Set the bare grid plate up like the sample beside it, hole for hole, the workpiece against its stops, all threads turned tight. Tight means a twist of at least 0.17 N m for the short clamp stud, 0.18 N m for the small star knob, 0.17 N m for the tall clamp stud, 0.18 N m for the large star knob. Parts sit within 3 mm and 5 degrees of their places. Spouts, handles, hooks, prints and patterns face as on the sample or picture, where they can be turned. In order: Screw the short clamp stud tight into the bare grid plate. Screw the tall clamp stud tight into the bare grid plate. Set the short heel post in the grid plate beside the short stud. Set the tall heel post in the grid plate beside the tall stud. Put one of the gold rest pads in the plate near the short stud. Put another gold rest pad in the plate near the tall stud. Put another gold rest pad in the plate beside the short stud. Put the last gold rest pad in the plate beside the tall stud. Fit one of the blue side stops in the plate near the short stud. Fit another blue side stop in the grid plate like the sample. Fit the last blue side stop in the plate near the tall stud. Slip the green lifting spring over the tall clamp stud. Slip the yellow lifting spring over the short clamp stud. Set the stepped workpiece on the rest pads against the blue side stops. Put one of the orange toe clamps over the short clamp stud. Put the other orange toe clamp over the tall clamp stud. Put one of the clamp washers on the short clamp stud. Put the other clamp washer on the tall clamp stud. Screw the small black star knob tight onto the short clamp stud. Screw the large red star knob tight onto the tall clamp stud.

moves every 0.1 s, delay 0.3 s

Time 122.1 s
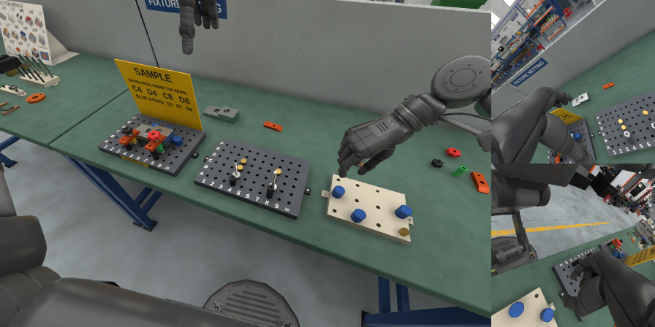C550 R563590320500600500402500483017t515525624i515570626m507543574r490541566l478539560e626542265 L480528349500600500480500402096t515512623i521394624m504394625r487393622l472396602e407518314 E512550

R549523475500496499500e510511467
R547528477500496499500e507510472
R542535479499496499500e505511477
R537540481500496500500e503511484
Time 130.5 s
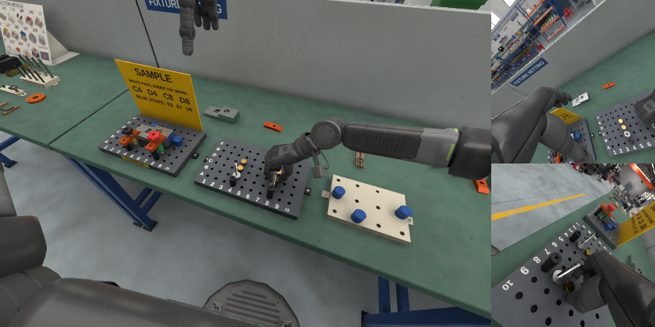C550 R522625343500600500402500520007t517531624i516560625m507545563r490543556l478542550e603552293 L480528348500600500480500402096t515512623i521394624m504394625r487393622l472396602e407518314 E512550

R502481498t500498500i500502500
R511471496t500495500i500506500m500500501r500499501l500500501e511484492
R522467493t499490500i500512500m500499505r500498503l500498504e518481485
R536470490t499492500m500499506r500497505l501497504e526484477
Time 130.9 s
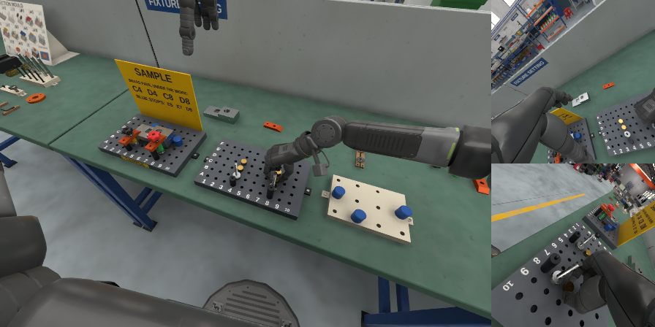C550 R522624342500600499402500520010t517528624i516562626m507545563r490543556l478542550e603552293 L480528349500600500480500402096t515512623i521394624m504394625r487393622l472396602e407518314 E512550

R545474488t499495500m500500506r500498506l500499503
R550485486i499502500m499500506l501498503
R552488486m499500505l501498503
R552495486t499500500m500500504r500500502e527503466
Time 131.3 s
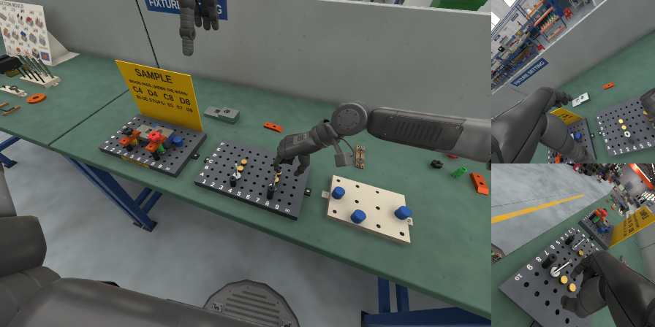C550 R529613341500600500402500520022t516521624i516572626m507544567r490541559l478540554e609546288 L480528348500600500480500402096t515512623i521394624m504394625r487393622l472396602e407518314 E512550

R551502486m500500502r500500502l500500502e524503466
R549510487r500500502e520507469
R544518488r500500502e516510473
R531529491l500501501e509514484
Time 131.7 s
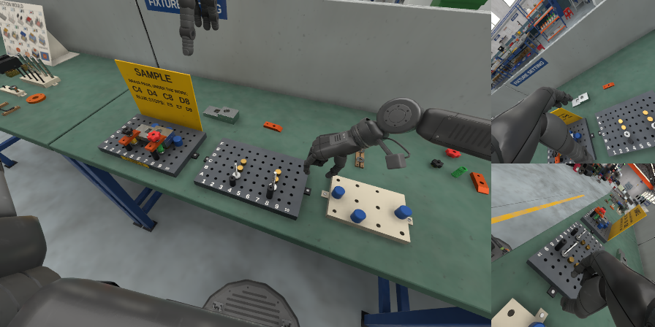C550 R549609336500600500402500521025t516519624i515574626m506544573r490540563l479538557e621546275 L480528349500600500480500402096t515512623i521394624m504394625r487393622l472396602e407518314 E512550

R517533495e504514493
R506530497l500501501e500513500
R502522498e499509502
R499510500
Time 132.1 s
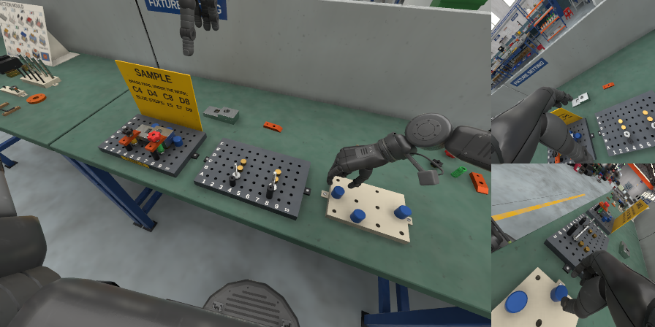C550 R567618331500600500402500520025t515519624i515574626m506544574r490540566l478539559e627550265 L480528349500600500480500402096t515512623i521394624m504394625r487393622l472396602e406518315 E512550

hold
hold
hold
hold
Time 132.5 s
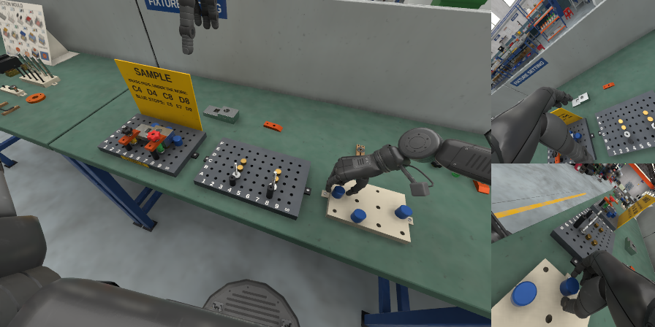C550 R568625331500600499402500520025t515519624i515574626m506544574r490540566l478539559e627553265 L480528349500600500480500402096t515512623i521394624m504394625r487393622l472396602e407517314 E512550

hold
hold
R498498499
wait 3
R500499499t500503500i500496500
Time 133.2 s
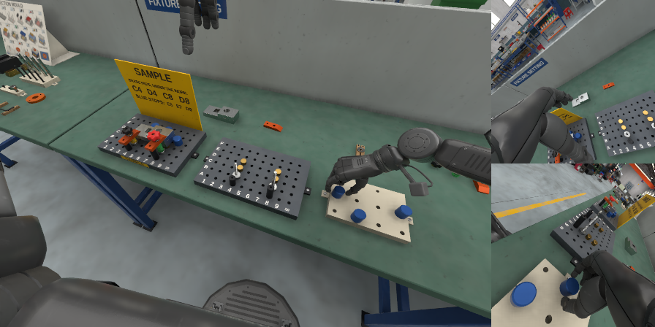C550 R568625331500600499402500520025t515519624i515574626m506544574r490540566l478539559e627553265 L480528349500600500480500402096t515512623i521394624m504394625r487393622l472396602e407517314 E512550

R501500499t500505500i500494500
Rt500505500i500494500
Rt500505500i500493500
R500498499501500500500t500504500i500493500
Rt500504500i500493500
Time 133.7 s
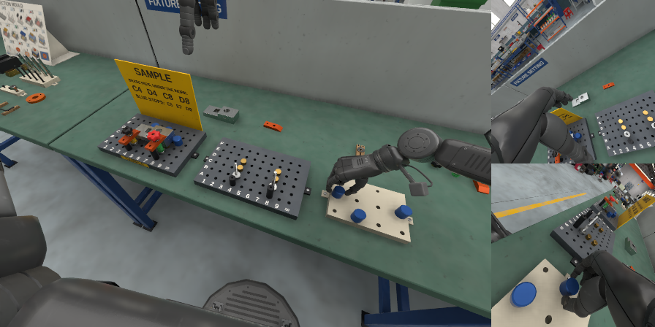C550 R568625331500600500402500520021t515521624i515572626m506544574r490540566l478539559e627553265 L480528349500600500480500402096t515512623i521394624m504394625r487393622l472396602e407517314 E512550

Rt500504499i501494498
R500498499t501511497i502488496m500500498r500501498l501500498
R500490499t502517495i503483494m500500497r500500497
R498481499t501518495l501500497
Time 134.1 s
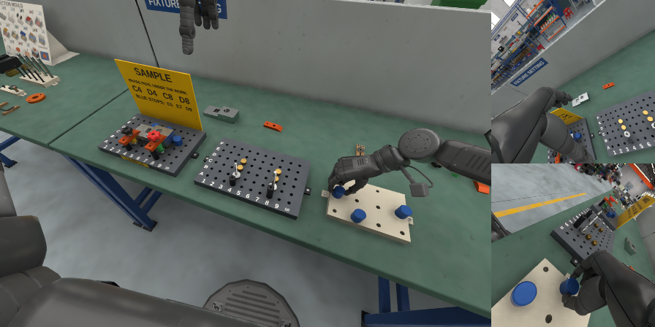C550 R568625331500600500402500520016t515524625i515567627m506544574r490540566l478539559e627553265 L480528349500600500480500402096t515512623i521394624m504394625r487393622l472396602e407517314 E512550

R492474503t501518495i502482494m500500497r500500497
R483475507m500500497r500500497l501500498
R470479516m500500497r500500497l500500498
R459486521m500500497r500500497l500500498e480492533
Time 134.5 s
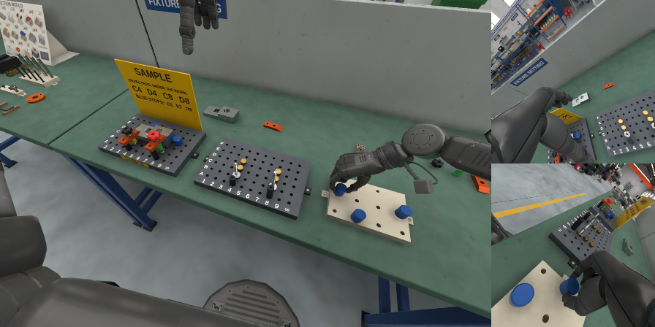C550 R568621331500600500402500520014t515526624i516566626m506544571r490540563l479539557e628552264 L480528349500600500480500402096t515512623i521394624m504394625r487393622l472396602e407517314 E512550

R452490525e473492540
R450492526m500500497r500501497l500501498e470492539
R450495526e467496538
R450495527m500500497l500501498e464498537
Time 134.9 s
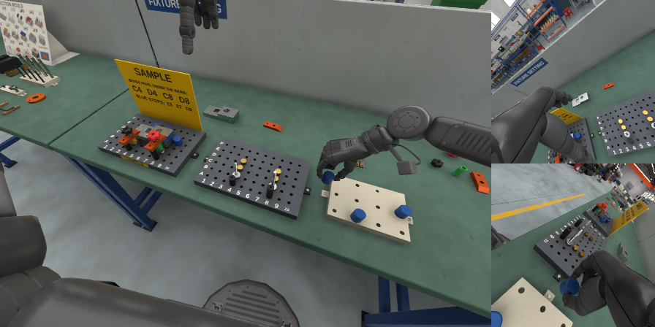C550 R556614337500600500402500520014t515526624i515565625m506544567r490540560l479540554e623549272 L480528349500600500480500402096t515512623i521394624m504394625r487393622l472396602e407517314 E512550

R450499526m500501498r499501498l500501498e461502536
R450499526e458502534
R451500526e456503531
R451502526m500500499r500502499e454507528
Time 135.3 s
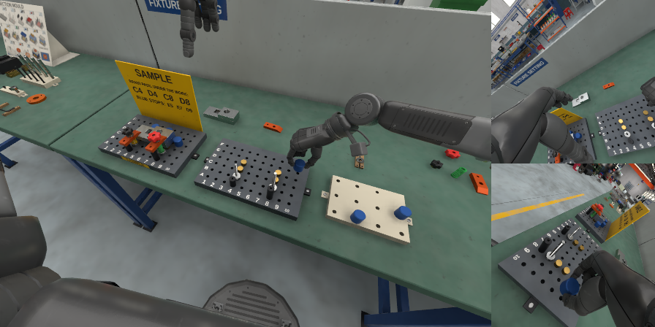C550 R539613347500600500402500520014t515526624i515565625m506544565r490541558l479541552e611548287 L480529349500600500480500402096t515512623i521394624m504394625r487393622l472396602e407518314 E512550

R454507524e454512525
R459508522e456511520
R472511515
R485511508
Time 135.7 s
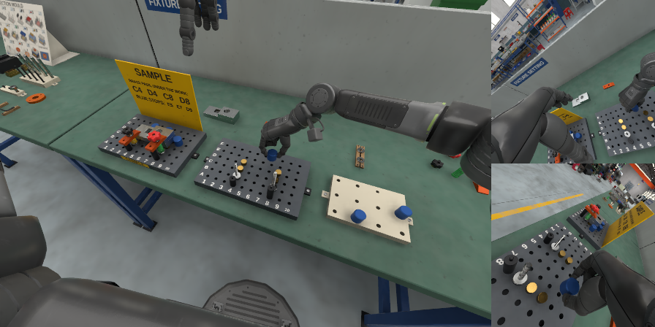C550 R517614359500600500402500520014t515526624i515565625m506545563r490542556l478541551e594549299 L480528348500600500480500402096t515512623i521394624m504394625r487393622l472396602e407518314 E512550

R496509502
R500503499
hold
hold
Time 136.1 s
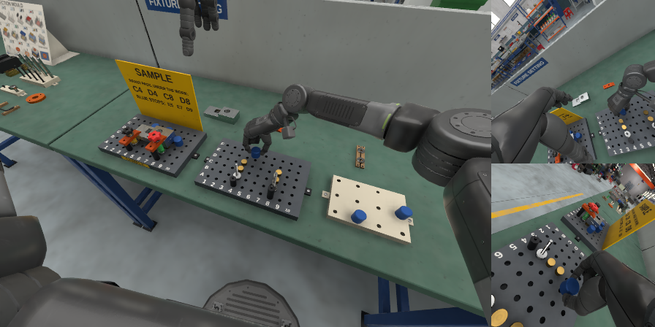C550 R507618364500600500402500520014t515526624i515565625m506545563r490543556l478541551e581553305 L480529348500600500480500402096t515512623i521394624m504394625r487393622l472396602e407518314 E512550

hold
hold
hold
R502498498
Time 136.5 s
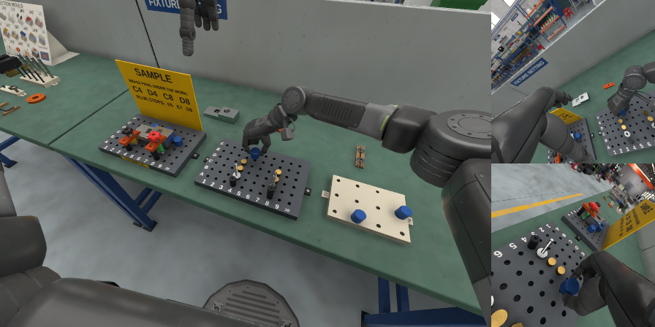C550 R507619365500600500402500520014t515526624i515565625m506545563r490543556l478541551e580554305 L480528348500600500480500402096t515512623i521394624m504394625r487393622l472396602e407518314 E512550

hold
R502499499
R501499499
hold
hold
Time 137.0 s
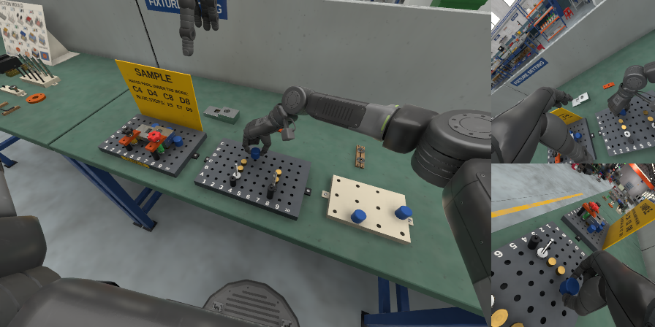C550 R507619364500600500402500520014t515526624i515565625m506545563r490543556l478541551e580554305 L480528348500600500480500402096t515512623i521394624m504394625r487393622l472396602e407518314 E512550

R501499499
R501501498
R501503498
R501504498
R501504499
R500503499
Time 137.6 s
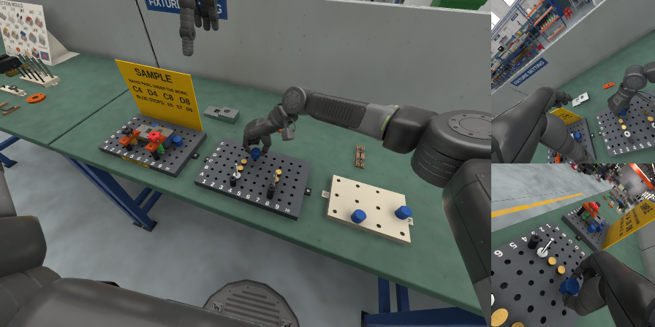C550 R507619364500600500402500520014t515526624i515565625m506545563r490543556l478541551e580554305 L480528348500600500480500402096t515512623i521394624m504394625r487393622l472396602e407518314 E512550

R500503499
R500504499
R501505499
R501505499
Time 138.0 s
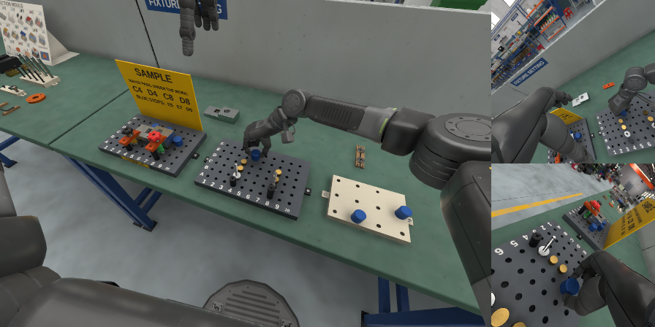C550 R507621364500600500402500520014t515526624i515565625m506545563r490543556l478541551e580555305 L480528348500600500480500402096t515512623i521394624m504394625r487393622l472396602e407518314 E512550

R501504499
hold
hold
hold
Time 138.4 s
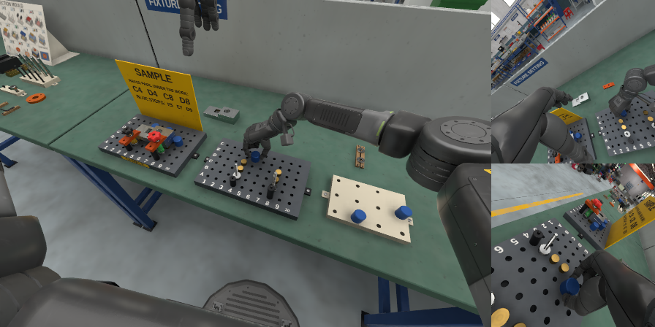C550 R507623364500600500402500520014t515526624i515565625m506545563r490543556l478541551e580557305 L480528348500600500480500402096t515512623i521394624m504394625r487393622l472396602e407518314 E512550

Rt501511497i502489497
Rt500502500i500498500
Rt500499500i500501500
R501497498t500499500i500501500
R501489498t500498500i500502500
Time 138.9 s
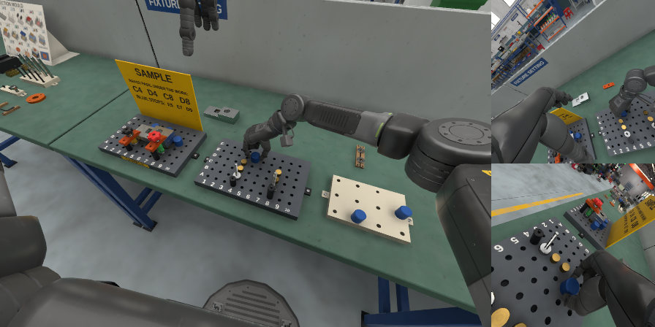C550 R507624364500600500402500520015t515526624i515565625m506545563r490543556l478541551e580557305 L480528348500600500480500402096t515512623i521394624m504394625r487393622l472396602e407518314 E512550

R502479498t500498500i500502500
R509470493500499500500t500494500i500508500m500499503r500498502l500499501e512480497
R519467486500498500500t500496500i500506500m500499507r500499504l500499503e523476492
R531470476499497500500m500499509r500498507l501497504
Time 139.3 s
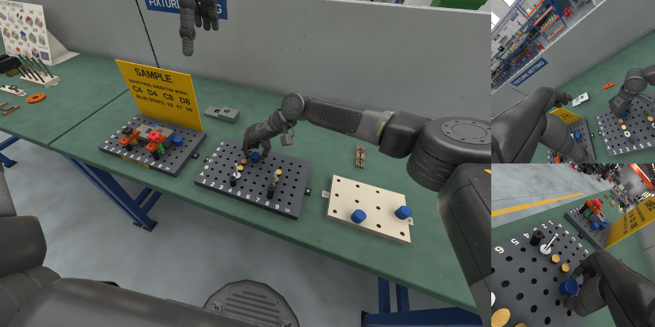C550 R507622364500600500402500520018t515523624i515568626m506545563r490543556l478541551e580557305 L480528348500600500480500402096t515512623i521394624m504394625r487393622l472396602e407518314 E512550

R540476469499497500500r500499506l501499506
R546483465500497501500m500500505r500500504l500500504
R547487464500497501500r500500502l500500502e547490469
R547492463500497500500r500500502l500500502
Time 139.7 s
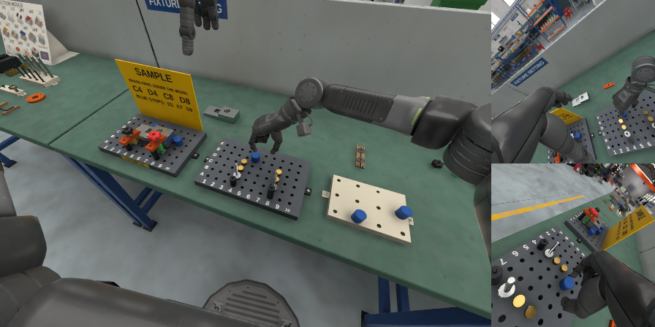C550 R515610358500600500402500518025t515519624i515575626m506543570r490541561l479539554e589548302 L480528348500600500480500402096t515512623i521394624m504394625r487393622l472396602e407517314 E512550

R547494463499497500500
R547499463499497500500m500500501r500500502
R546499464499497500500r500499501l501500501e536501460
R547502464500496499500e532501459
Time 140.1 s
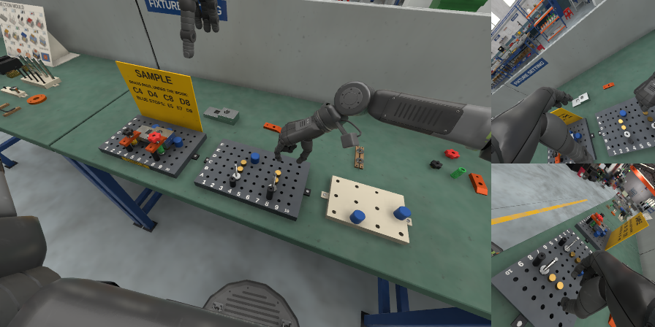C550 R533607345500600501401500514025t515519624i515575626m506543573r490541564l478539558e607545290 L480529349500600500480500402096t515512623i521394624m504394625r487393622l472396602e406518314 E512550

R547504464499496499500e529504458
R546506464499497500500e527506455
R546510464499497500500e524508454
R544515465500497500500e519509457
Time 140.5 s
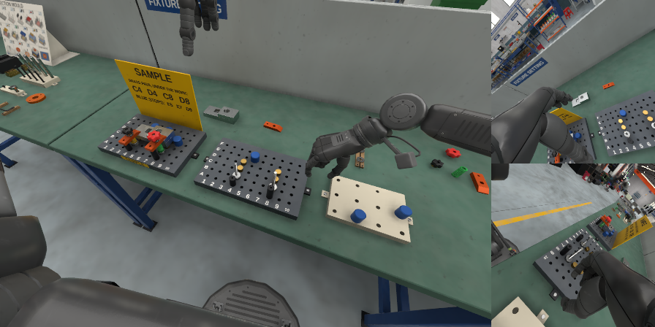C550 R551606331500600501400500510025t515519624i515575626m506543574r490540566l479539559e621545274 L480528349500600500480500402096t515512623i521394624m504394625r487393622l472396602e407518314 E512550

R541520468500497500500e515511460
R531528475499497500500e510510471
R520533484
R508531493
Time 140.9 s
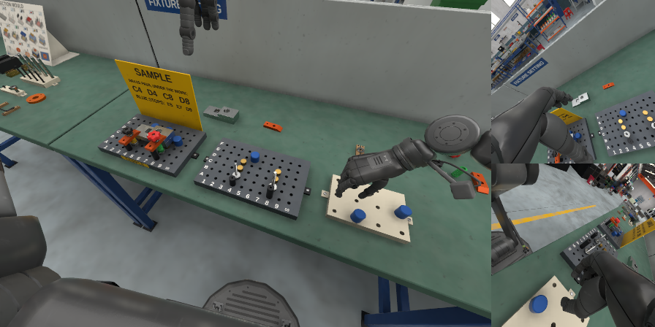C550 R569611317499600500400499506025t515519624i515575626m506543574r490540566l479539559e631548257 L480528349500600500480500402096t515512623i521394624m504394625r487393622l472396602e406518314 E512550

R502523498
R499512500
hold
hold
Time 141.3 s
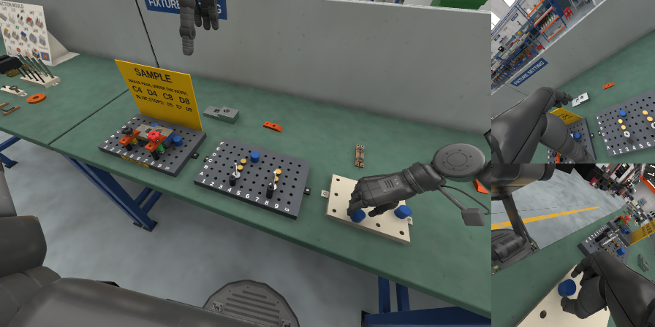C550 R576623312499600500400499503025t515519624i515575626m506543574r490540566l479539559e633552249 L480528349500600500480500402096t515512623i521394624m504394625r487393622l472396602e406518315 E512550

R499499499
hold
hold
hold
R498499500
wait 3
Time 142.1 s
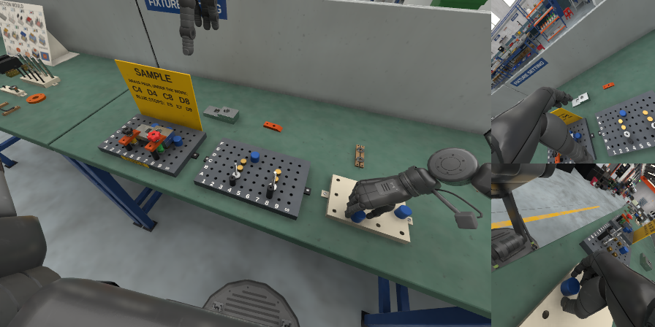C550 R576625312499600499400500503025t515519624i515575626m506543574r490540566l479539559e633553249 L480528349500600500480500402096t515512623i521394624m504394625r487393622l472396602e407518314 E512550

Rt500503500i500495500
R500498499t500505500i500493500
Rt500505500i500493500
R500498499501500499500t500504500i500493499
Rt500504500i500493499
